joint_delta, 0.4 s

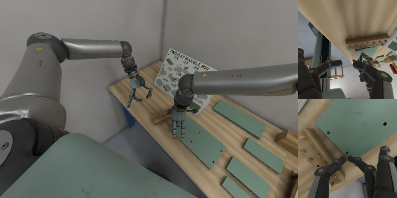R joints 105 1 -120 98 -59 11 -24, 461 30 59, 0 -1 -100, -86 -51 1, 3, tips 0 -12 144, 23 87 141, 0 8 146, -23 87 141. L joints 101 53 -115 90 -65 46 -97, 487 236 127, -31 -57 -76, 72 -66 21, 24, tips 0 22 129, 23 -102 129, 0 -20 131, -23 -103 129. Torso joints 715. Base. Camera 125 35 637, 57 27 -77, 43 -90 0

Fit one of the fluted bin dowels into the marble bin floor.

R492502493498505493495497t500506498i500501500m500489495r500501500 Lt500500500i500500500m500500500r500499499 B500500500
